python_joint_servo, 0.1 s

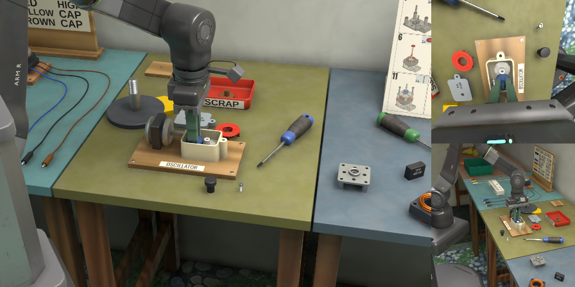R joints 66 32 92 0 56 -115, 183 -446 63, 0 0 -100, -75 66 0, 11. Torso joints 355. Base. Camera -702 -4 700, 73 -40 -56, -49 -87 -1
arm.servo_j([1.160, 0.555, 1.601, 0.001, 0.982, -2.008])
arm.gripper.move(0.011)
torso.move(0.355)
base.move(0.000, 0.000, 0.000)

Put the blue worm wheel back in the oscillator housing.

arm.servo_j([1.159, 0.556, 1.601, 0.002, 0.983, -2.009])
arm.gripper.move(0.021)
